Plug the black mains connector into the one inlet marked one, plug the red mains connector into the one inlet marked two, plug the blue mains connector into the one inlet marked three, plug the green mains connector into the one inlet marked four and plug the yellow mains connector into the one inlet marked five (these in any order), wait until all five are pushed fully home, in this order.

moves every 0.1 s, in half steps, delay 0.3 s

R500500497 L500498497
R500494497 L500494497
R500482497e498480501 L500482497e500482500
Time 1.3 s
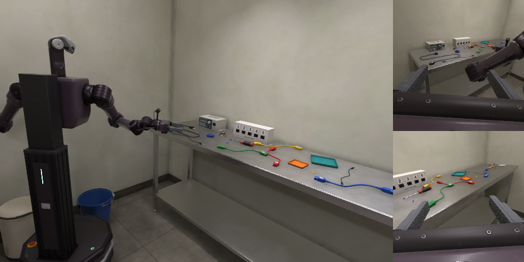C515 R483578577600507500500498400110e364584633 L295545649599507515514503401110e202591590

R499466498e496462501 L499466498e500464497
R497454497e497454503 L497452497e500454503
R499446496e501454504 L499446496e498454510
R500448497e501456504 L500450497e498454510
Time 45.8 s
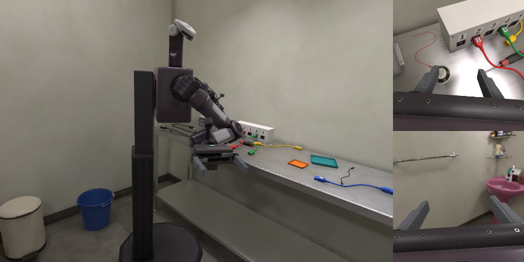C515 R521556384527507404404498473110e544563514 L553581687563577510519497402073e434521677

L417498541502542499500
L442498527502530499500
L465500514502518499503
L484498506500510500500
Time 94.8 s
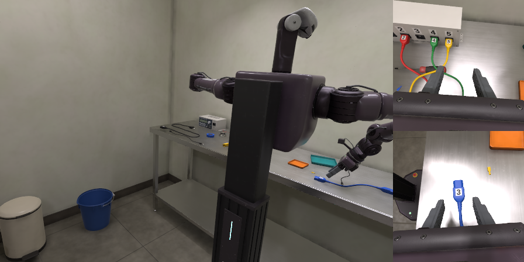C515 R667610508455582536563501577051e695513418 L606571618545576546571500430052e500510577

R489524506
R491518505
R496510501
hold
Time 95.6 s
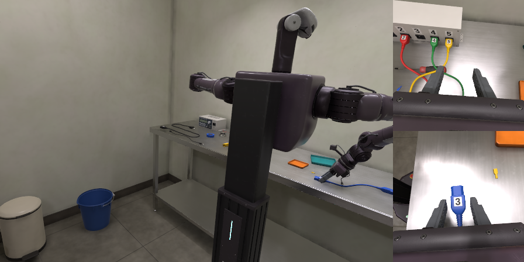C515 R663618511455582536563500577042e696516423 L606571617545576546571500430052e500510577

R499500498502500499460
hold
R499500498500500500500
R500496497
R500480497
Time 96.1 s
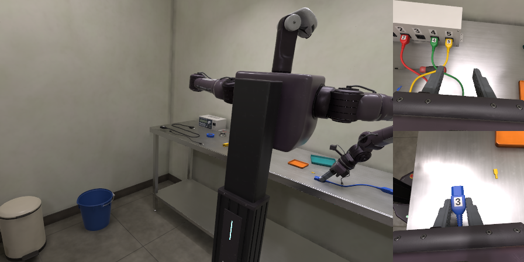C515 R663618511456582537563500577025e695517423 L606571617545576546571500430052e500510577

R499462498
R499458498
R499466498
R499480498
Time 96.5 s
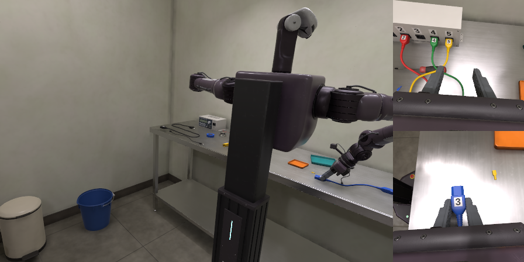C515 R663614511456582536564500577024e695515421 L606571618545576546571500430052e500510577

R499492498
Re502490509
hold
hold
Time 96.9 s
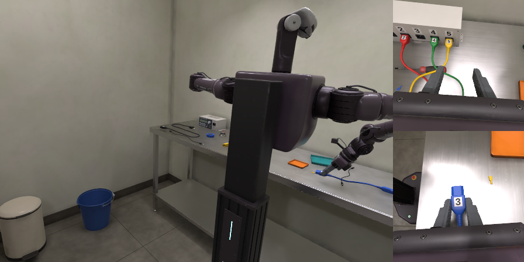C515 R663609511455582536563500577024e695513420 L606571617545576546571500430052e500510577

hold
R508480491
R519460482
R529438473
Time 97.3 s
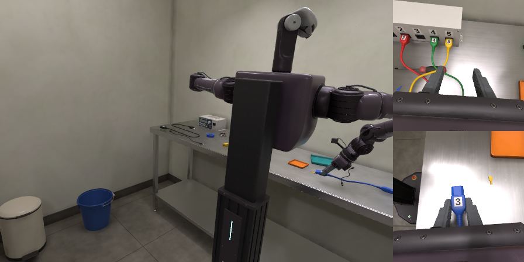C515 R663609511455582536563500577024e695512420 L606571617545576546571500430052e500510577

R538424468500502500500
R544422469500512500500
R544428471502522499500
R543434477503530497500
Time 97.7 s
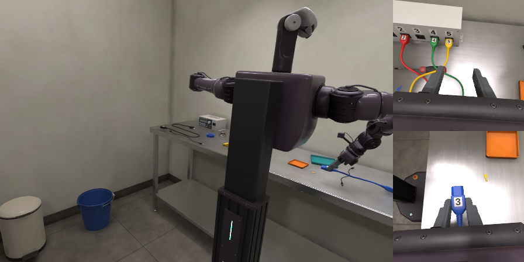C515 R669597506456582537564500577024e692509411 L606571617545576546571500430052e500510577

R543438480503536497500
R546438480503536497500
R546438480504536499500
R546440480504538499500
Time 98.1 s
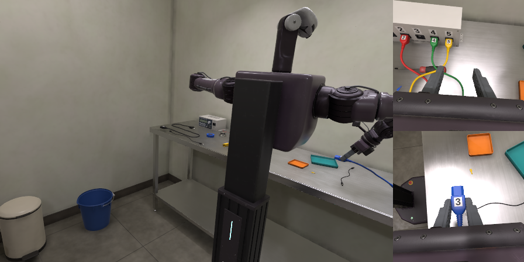C515 R679582501467581547579497561024e685510396 L606571617545576546571500430052e500510577

R546442480503538497500
R544446481503536497500
R544450481503536497500
R544456481503536497500
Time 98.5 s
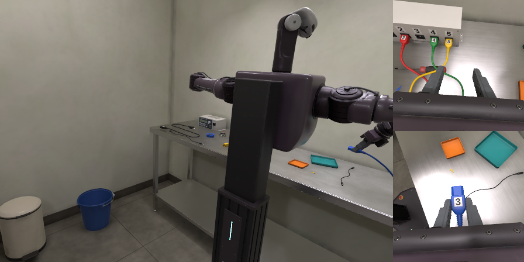C515 R690569497482580557593495536024e678514386 L606571617545576546571500430052e500510577

R547460482500536497500
R553466479499536498500
R557470478497538503500
R559482477495538504500
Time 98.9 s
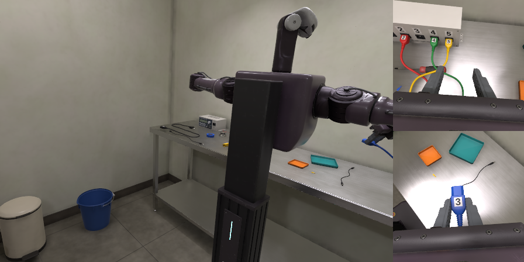C515 R700559493500579561599493509024e674517381 L606571617545576546571500430052e500510577

R559492480494536502500
R558498483494536502500
R558498483497538503500
R561498483500538503500
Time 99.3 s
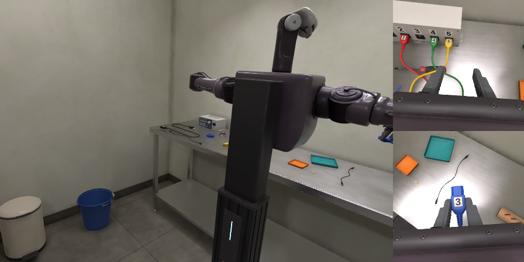C515 R713555488515581557598495481024e675516382 L606571617545576546571500430052e500510577

R563498482500536503500
R564498483501536502500
R563498484501536502500
R558498486501534502500
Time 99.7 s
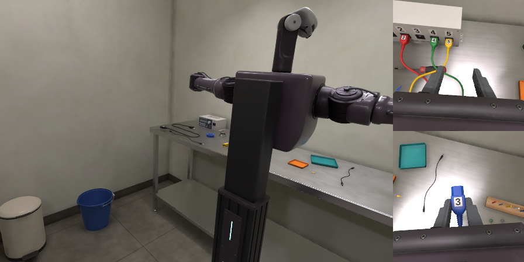C515 R727555485528582550589498454025e677514385 L606571617545576546571500430052e500510577

R547498487501528502500
R531498490501520502500
R516496494500512500500
R506496498
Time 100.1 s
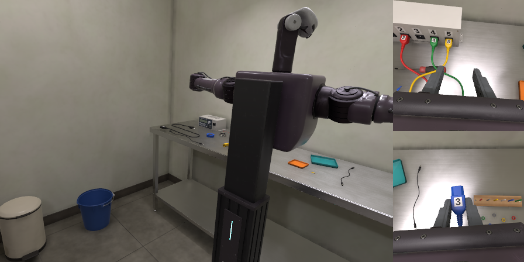C515 R740556482538582543575500433025e680512388 L606571617545576546571500430052e500510577

hold
hold
hold
hold
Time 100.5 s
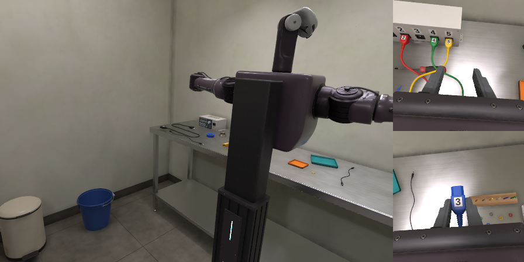C515 R743555481540582541571500430025e681511389 L606571617545576546571500430052e500510577

hold
R494498499
hold
hold
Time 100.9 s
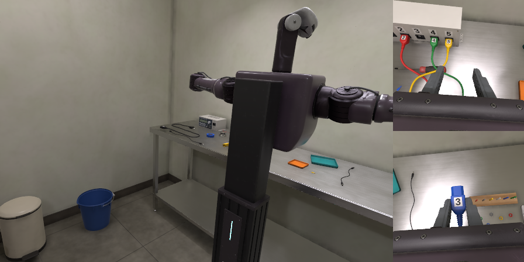C515 R743555481540582541571500430025e681511389 L606571617545576546571500430052e500510577

hold
hold
B500503500
B500507500
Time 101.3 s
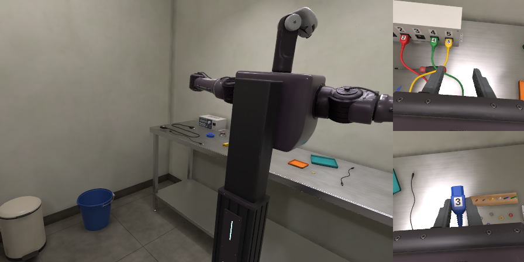C515 R743555481540582541571500430025e680511389 L606571617545576546571500430052e500510577

B500512500
B500516500
B500521500
R496496501 B500525500
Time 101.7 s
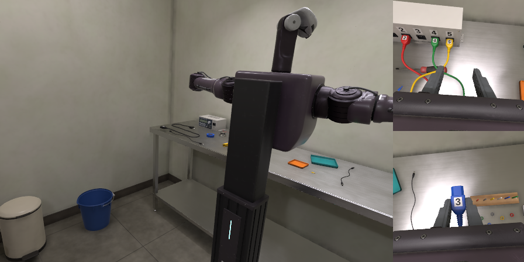C515 R741556483540582541571501430025e678511391 L604571619545576546571500430052e498510579

B500530500
B500534500
B500538500
B501542500
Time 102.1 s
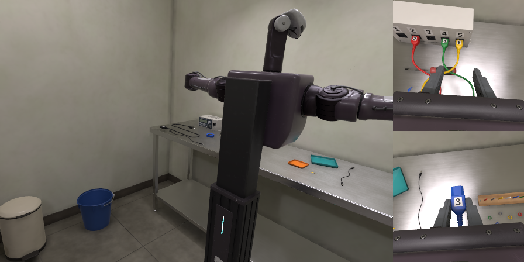C515 R733555491540582541571500430025e671511399 L596571627545576546571500430052e490510587

B501546500
B500549500
B500552500
B500555500
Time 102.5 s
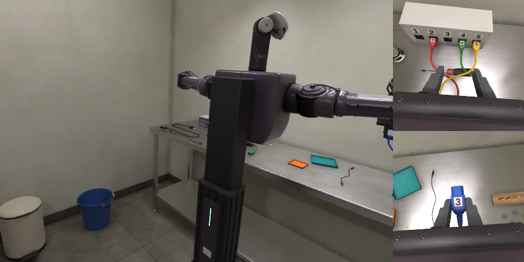C515 R720555504540582541571500430025e658511412 L584571640545576546571500430052e477510600

B500558500
B500561500
L496500501 B500563500
B500565500
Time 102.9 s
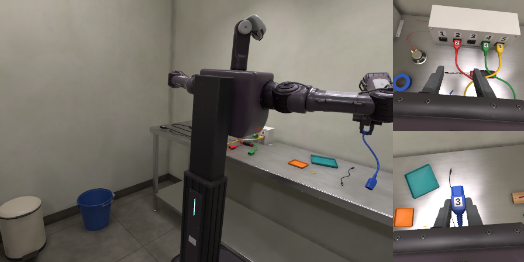C515 R703555520540582541571500430025e641511428 L566571657545576546571500430052e460510617

B501566500
B501568500
B500569500
B500569500
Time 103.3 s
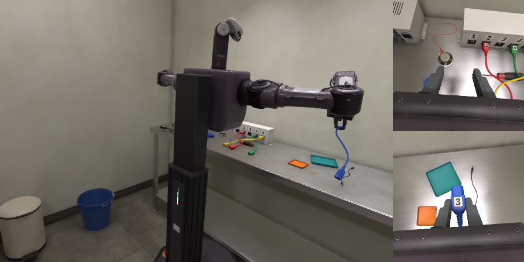C515 R683555541540582541571500430025e621511449 L546571677545576546571500430052e440510637

B500570500
B500570500
B500570500
B501569500
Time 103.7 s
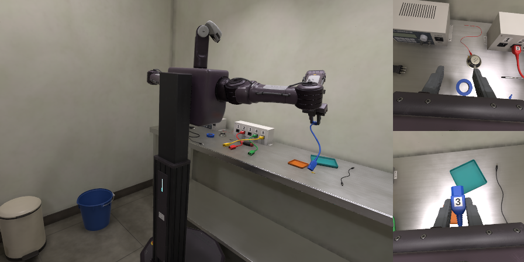C515 R661555562540582541571500430025e599511470 L524571698545576546571500430052e418510658

B501568500
B500567500
B500566500
B500564500
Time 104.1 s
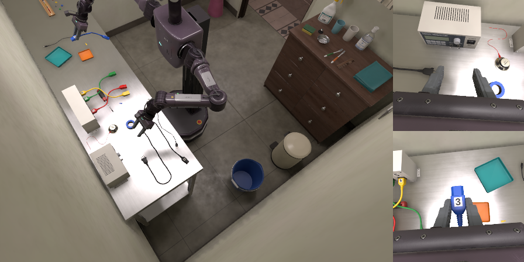C564 R324819560453582467443500582025e402775640 L434835402447576463443500582052e546774422

B500561500
B500559500
B501556500
B501553500
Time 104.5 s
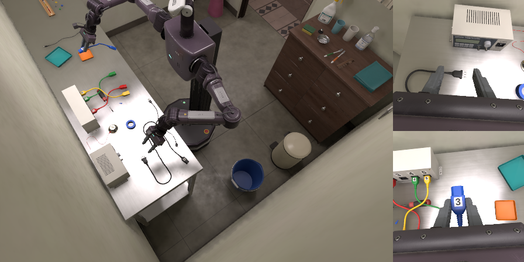C564 R341819537453582467443500582025e418775617 L451835379447576463443500582052e562774399

B500550500
B500547500
B500544500
B500539500
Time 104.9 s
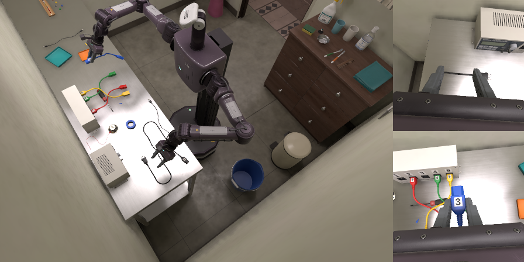C564 R354819517453582467443500582025e432775597 L464835359447576463443500582052e575774380

B500535500
B500531500
B500527500
B500522500
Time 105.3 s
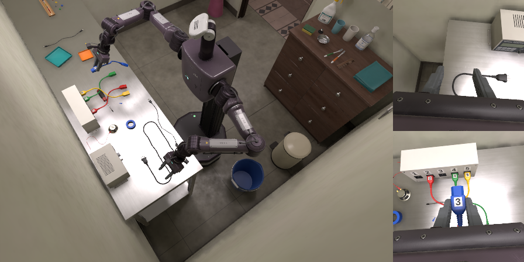C564 R365819503453582467443500582025e442775583 L474835344447576463443500582052e585774365

B501518500
B500513500
B500509500
hold
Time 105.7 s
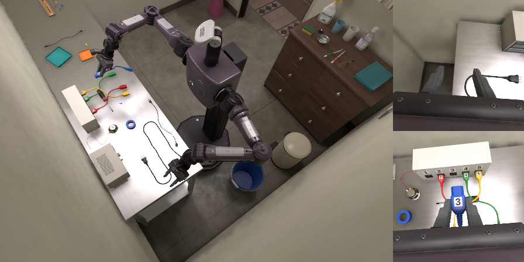C564 R370819494453582467443500582025e448775574 L480835336447576463443500582052e591774357

hold
hold
hold
hold
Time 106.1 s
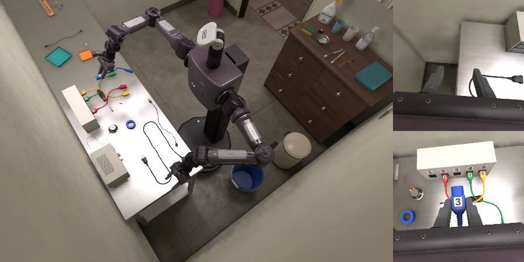C564 R371819492453582467443500582025e449775572 L481835334447576463443500582052e593774355

hold
hold
hold
hold
